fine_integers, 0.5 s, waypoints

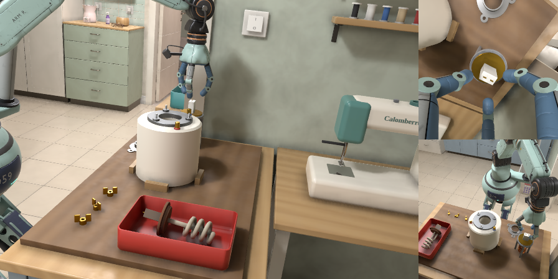R 493 297 206, 0 -1 -100, -1 100 -1, 50, tips 0 -33 146, 28 16 147, -29 16 146. Base. Camera 760 -838 494, -16 92 -36, 97 21 10
49260,29700,20610,-197,31388,-118,5013,0,-3325,14629,2845,1637,14666,-2879,1635,14648,0,0,0

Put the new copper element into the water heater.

49333,29412,16214,-190,31378,-109,5033,0,-3321,14632,2940,1661,14667,-2927,1698,14645,10,-8,-1
